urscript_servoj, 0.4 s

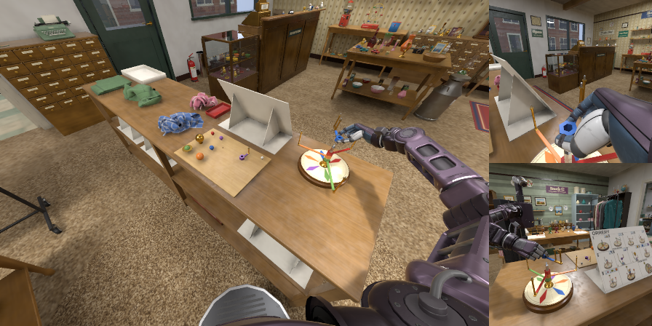R joints 47 73 -47 61 129 -39 -9, 564 -470 187, 37 60 -71, 92 -36 17, 9, tips 15 24 104, 13 54 105, 6 38 53, -9 36 47, -18 35 43. Torso joints 689. Base. Head -10 47. Camera 129 -18 590, 67 -12 -73, -17 -98 0
servoj([0.8155, 1.2660, -0.8164, 1.0653, 2.2550, -0.6824, -0.1654])
rq_move(225)
set_thumb([0.015, 0.024, 0.104])
set_index([0.013, 0.054, 0.105])
set_middle([0.006, 0.038, 0.053])
set_ring([-0.009, 0.036, 0.047])
set_little([-0.018, 0.035, 0.043])
set_torso([0.689])
set_base([0.000, 0.000, 0.0000])
set_head([-0.1742, 0.8204])

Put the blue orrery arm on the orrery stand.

servoj([0.8459, 1.2240, -0.8194, 0.9970, 2.2319, -0.7461, -0.2053])
rq_move(255)
set_thumb([0.017, 0.053, 0.091])
set_index([0.019, 0.024, 0.090])
set_middle([0.005, 0.038, 0.053])
set_ring([-0.009, 0.035, 0.047])
set_base([0.000, 0.000, 0.0005])
